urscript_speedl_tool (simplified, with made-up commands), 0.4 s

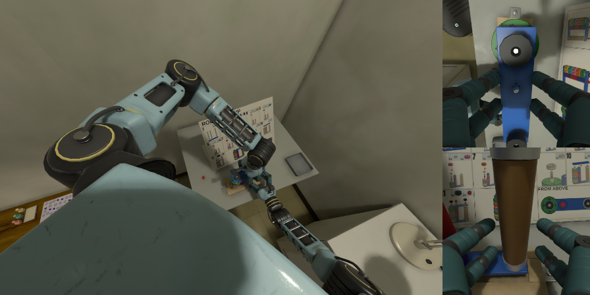R 177 715 279, -34 14 93, 94 0 35, 45, tips 19 -31 131, 19 30 131, -19 31 131, -19 -31 131. L 114 612 248, -4 99 9, -36 -10 93, 29, tips 19 22 130, 19 -23 130, -19 -23 131, -19 23 130. Base. Head 39 58. Camera 786, 0 85 53, 100 0 0

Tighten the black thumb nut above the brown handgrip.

right: speedl(in_tool([0.000, 0.000, 0.000, 0.00, 0.00, 0.00]), a=5)
right: rq_move(151)
right: set_thumb([0.000, 0.000, 0.000])
right: set_index([0.000, 0.000, 0.000])
right: set_middle([0.000, 0.000, 0.000])
right: set_ring([0.000, 0.000, 0.000])
left: speedl(in_tool([0.000, 0.025, 0.003, 0.18, -0.01, 0.02]), a=5)
left: rq_move(223)
left: set_thumb([0.000, 0.000, 0.000])
left: set_index([0.000, 0.000, 0.000])
left: set_middle([0.000, 0.000, 0.000])
left: set_ring([0.000, 0.000, 0.000])
set_base([0.000, 0.000, 0.000])
set_head([0.00, 0.00])
